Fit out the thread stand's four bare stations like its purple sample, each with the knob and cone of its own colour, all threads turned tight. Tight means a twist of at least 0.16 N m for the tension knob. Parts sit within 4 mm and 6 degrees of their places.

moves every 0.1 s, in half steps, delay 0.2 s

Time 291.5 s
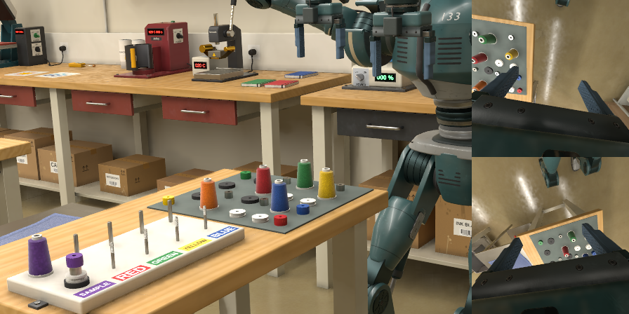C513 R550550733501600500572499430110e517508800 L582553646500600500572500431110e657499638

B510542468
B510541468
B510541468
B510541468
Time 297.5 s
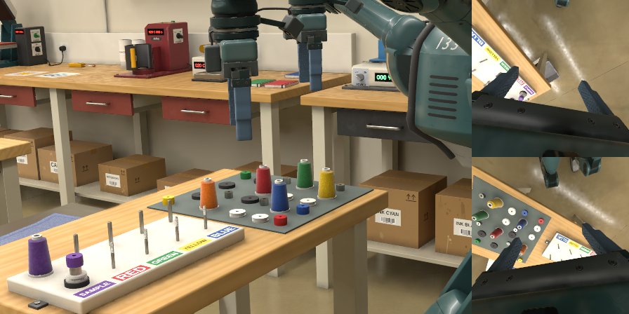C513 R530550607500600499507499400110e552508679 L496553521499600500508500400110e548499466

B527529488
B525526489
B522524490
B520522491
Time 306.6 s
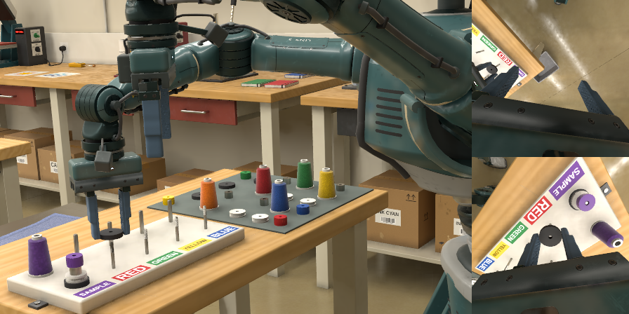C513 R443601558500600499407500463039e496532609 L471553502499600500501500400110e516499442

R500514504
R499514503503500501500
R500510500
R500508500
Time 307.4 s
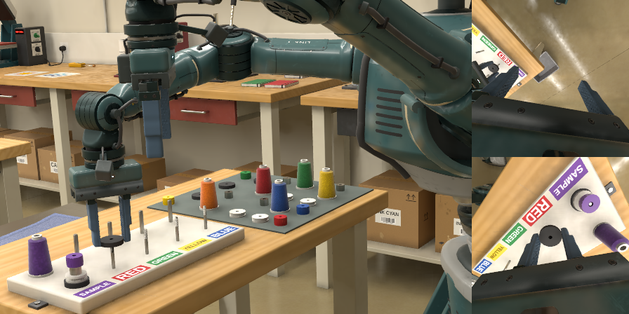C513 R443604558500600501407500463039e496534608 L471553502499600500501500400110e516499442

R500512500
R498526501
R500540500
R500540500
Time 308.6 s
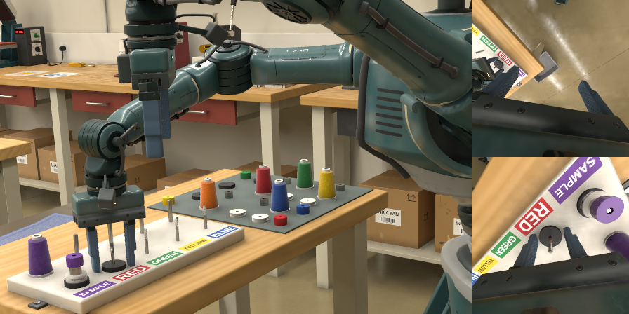C513 R443615559500600501407500463048e495540607 L471553502499600500501500400110e516499442

hold
R500484500
R501462502
R510432513
R524418525
R544436551
R562468570
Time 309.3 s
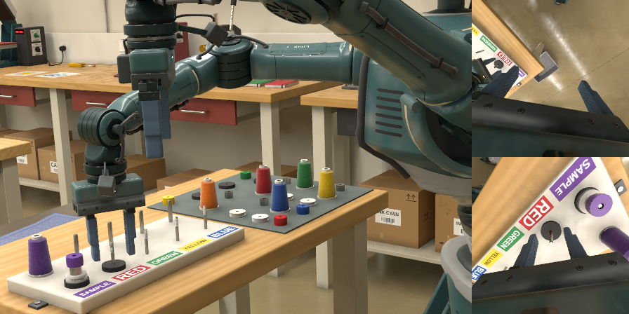C513 R443608559500600501407500463048e496536610 L471553502499600500501500400110e516499442

R572490583499502498500e548474600
R575498583499502498497
R576500585
R576502585
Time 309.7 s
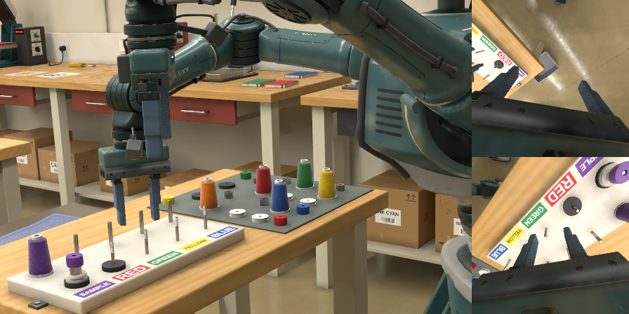C513 R455599572500600500407500463048e503528627 L471553502499600500501500400110e516499442

R574502586
R574502586
R574500586
R574500586500502500500
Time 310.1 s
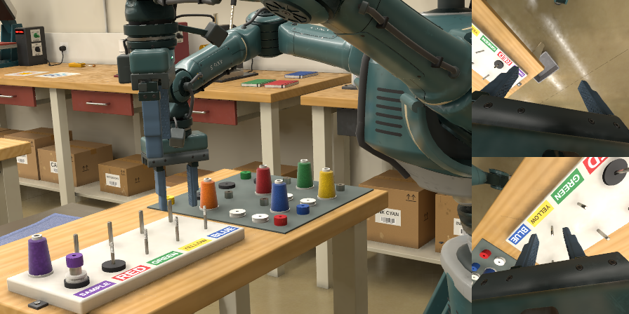C513 R471599590500600500407500463045e517527646 L471553502499600500501500400110e516499442

R576500585
R575502583
R573506584
R572514583
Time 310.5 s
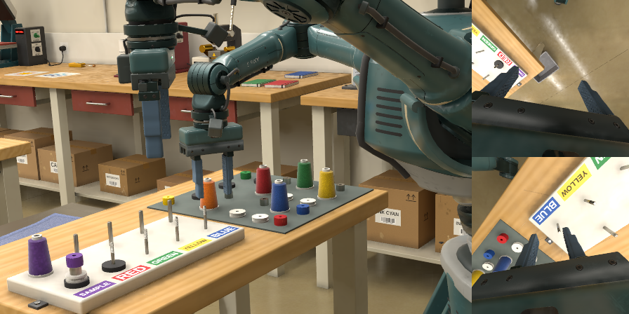C513 R486599607500600499407499464045e537531661 L471553502499600500501500400110e516499442

R566534575
R554554563
R534552542
R517538520
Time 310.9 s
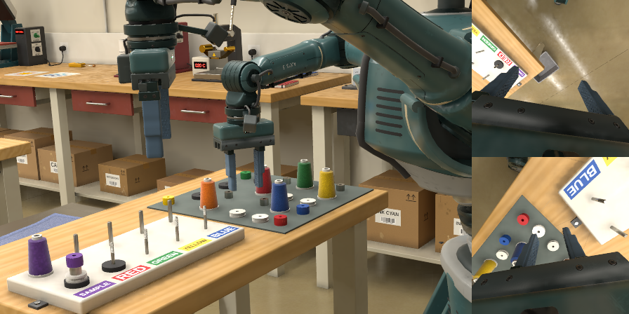C513 R502602624500600499407499464045e561539669 L471553502499600500501500400110e516499442

R506518506
R501506502
hold
hold
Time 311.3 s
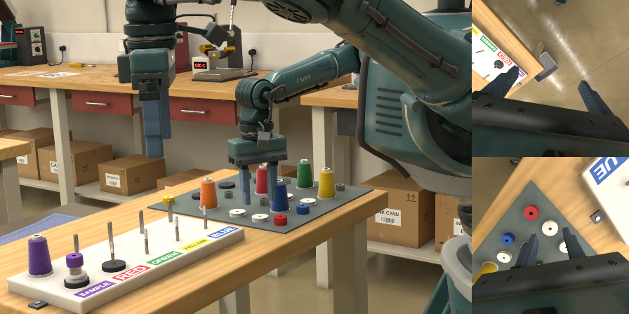C513 R507611630500600500407500464045e568542670 L471553502499600500501500400110e516499442

R500512500
R501524502
R501534502
R500536500
R500530500
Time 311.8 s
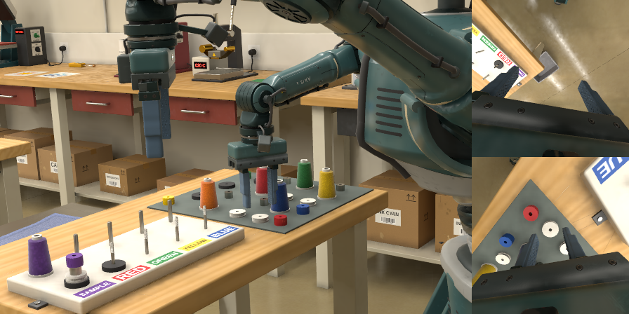C513 R507613630500600500407500464045e568542670 L471553502499600500501500400110e516499442

R500522500
R500512500
R500506500
hold
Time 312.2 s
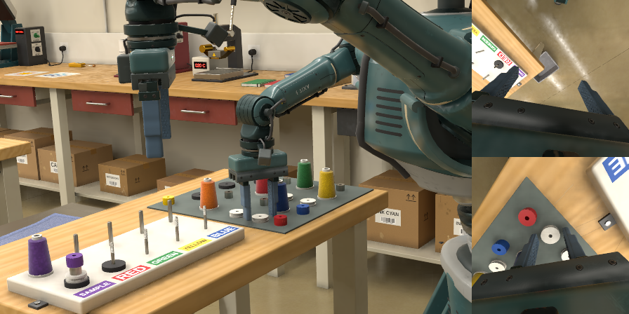C513 R507619630500600500407500464045e566542670 L471553502499600500501500400110e516499442

hold
R500500500500500500460
R500500500500500500460
R500500500500500500460
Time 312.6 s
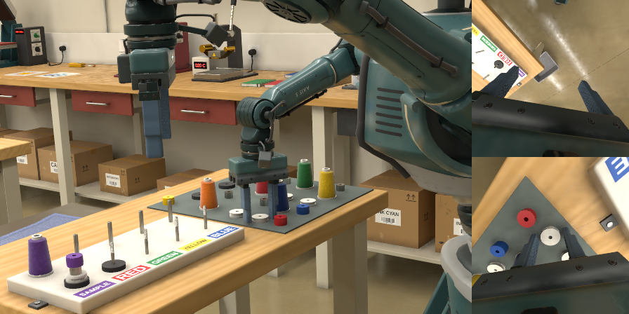C513 R507620630500600500407500464045e566542670 L471553502499600500501500400110e516499442

R500500500500500500466
hold
hold
R500482500
R499460498
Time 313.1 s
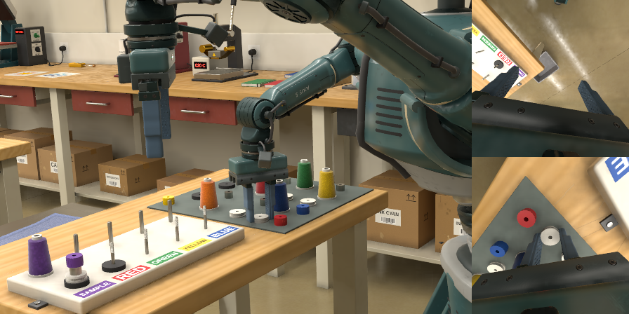C513 R507620630500600500407500464032e566542670 L471553502499600500501500400110e516499442

R492428491
R483410480
R464416459
R446438437
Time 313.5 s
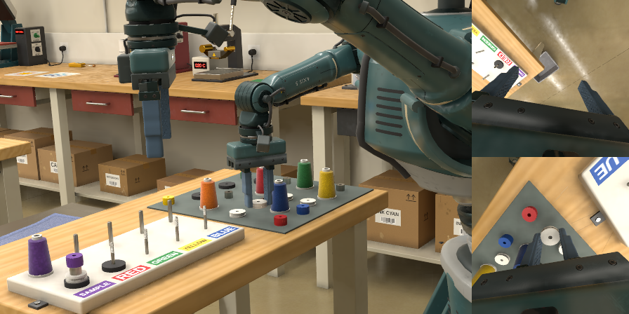C513 R506610629500600500407500464032e567541670 L471553502499600500501500400110e516499442

R431468423e385462475
R425488417e381458464
R424498415
R426500414
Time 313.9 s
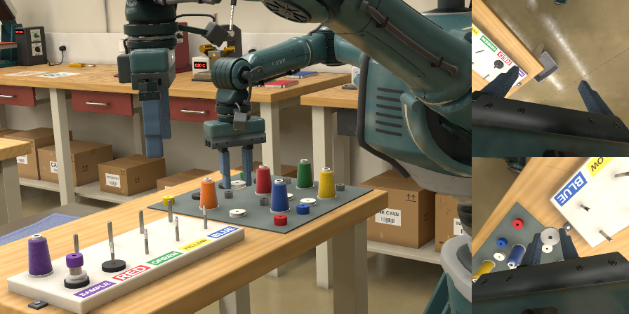C513 R494599616501600500407501464032e551536667 L471553502499600500501500400110e516499442

R425502412
R424502415
R423500413498498501500
R424500415
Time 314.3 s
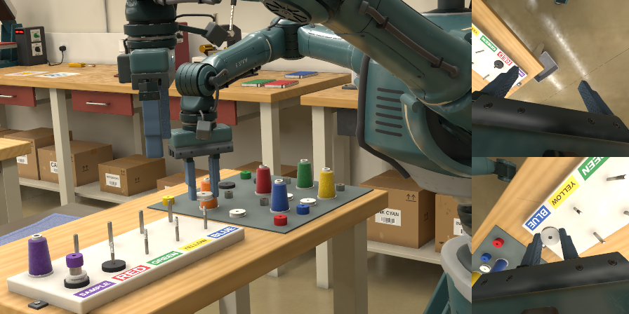C513 R478599598501600500407501464032e528530656 L471553502499600500501500400110e516499442

R424500415e425496412
R424500415e430498406
R424500415e441500405
R425502417e445512400
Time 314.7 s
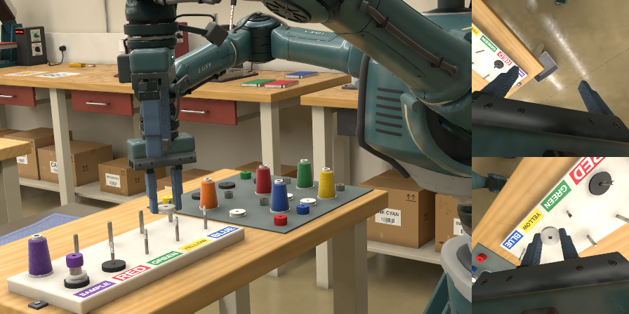C513 R462598580501600500407501464032e510529639 L471553502499600500501500400110e516499442

R428502422501498502500e454516399
R439504432
R460514456
R479520480
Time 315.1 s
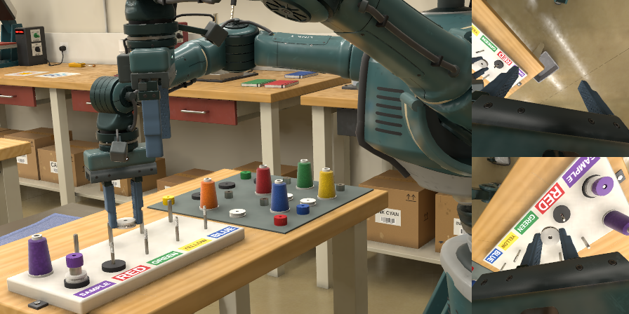C513 R447599563501600500407501463032e499531618 L471553502499600500501500400110e516499442

R492516495
hold
hold
hold
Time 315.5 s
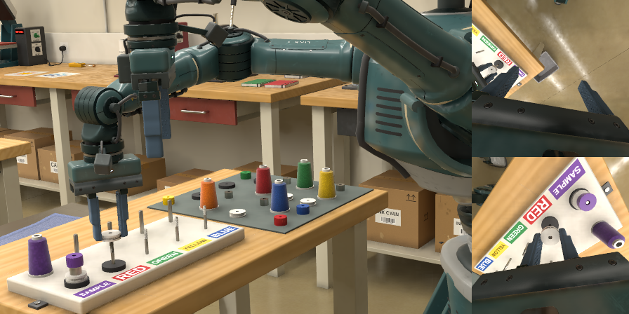C513 R443602558500600500407500463032e496534609 L471553502499600500501500400110e516499442

R499502503
R499506503
R499510503500502500500
R501510502
R500510500
